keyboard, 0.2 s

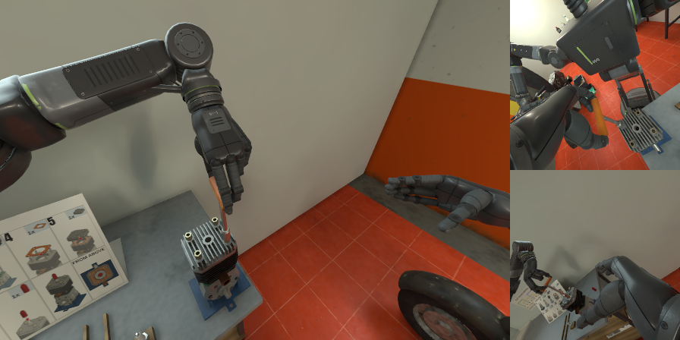R 302 268 252, -97 17 -14, -14 6 99, 96, tips 15 -12 123, 21 106 124, 4 106 125, -13 107 122, -28 104 102. L -64 240 263, 0 100 0, -52 0 85, 66, tips 14 -7 125, 24 -100 125, 6 -77 124, -10 -43 56, -22 -42 50. Base. Camera 638, 0 61 79, 100 0 0

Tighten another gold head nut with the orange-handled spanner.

L> x15
